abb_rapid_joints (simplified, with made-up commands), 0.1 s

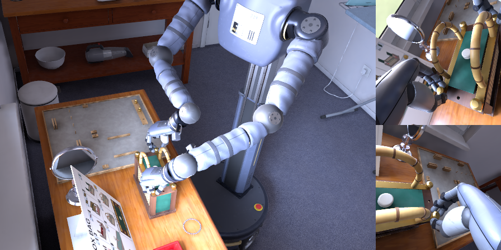R joints 46 5 -77 76 15 -109 124, 505 -39 147, 0 0 -100, 48 -88 0, 9, tips 15 34 124, 24 58 126, 6 58 125, -10 42 57, -22 41 51. L joints 52 12 -48 40 77 -60 -64, 649 98 147, 0 -1 -100, -35 94 0, 9, tips 16 -34 124, 24 -58 125, 6 -59 125, -10 -41 57, -22 -42 52. Torso joints 900. Base. Camera 1247 684 1202, -58 -46 -67, -68 73 9
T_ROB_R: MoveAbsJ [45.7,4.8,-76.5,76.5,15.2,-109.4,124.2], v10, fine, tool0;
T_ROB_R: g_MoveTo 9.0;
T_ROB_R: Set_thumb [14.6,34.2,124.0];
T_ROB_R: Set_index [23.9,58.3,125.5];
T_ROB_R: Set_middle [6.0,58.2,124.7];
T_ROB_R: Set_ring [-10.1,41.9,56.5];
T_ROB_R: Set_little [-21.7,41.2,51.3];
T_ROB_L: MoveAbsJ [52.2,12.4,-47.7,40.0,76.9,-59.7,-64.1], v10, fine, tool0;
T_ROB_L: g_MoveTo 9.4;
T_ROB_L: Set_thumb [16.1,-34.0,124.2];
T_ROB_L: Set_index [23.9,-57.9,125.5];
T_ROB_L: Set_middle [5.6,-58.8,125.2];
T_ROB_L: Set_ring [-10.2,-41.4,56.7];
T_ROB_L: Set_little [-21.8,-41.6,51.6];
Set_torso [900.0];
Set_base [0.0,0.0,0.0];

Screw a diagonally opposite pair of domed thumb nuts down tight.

T_ROB_R: MoveAbsJ [46.4,6.4,-78.2,78.8,15.5,-107.8,121.9], v100, fine, tool0;
T_ROB_R: g_MoveTo 10.9;
T_ROB_R: Set_thumb [14.5,32.7,124.0];
T_ROB_R: Set_index [23.9,59.8,125.6];
T_ROB_R: Set_middle [6.0,59.7,124.7];
T_ROB_R: Set_ring [-10.5,41.7,56.9];
T_ROB_R: Set_little [-21.6,40.1,51.9];
T_ROB_L: MoveAbsJ [51.6,13.1,-47.9,42.0,75.8,-58.6,-60.9], v80, fine, tool0;
T_ROB_L: g_MoveTo 10.3;
T_ROB_L: Set_thumb [17.2,-32.9,124.2];
T_ROB_L: Set_index [24.0,-58.9,125.5];
T_ROB_L: Set_middle [5.6,-59.8,125.3];
T_ROB_L: Set_ring [-9.2,-41.4,57.8];
T_ROB_L: Set_little [-21.3,-41.2,51.8];
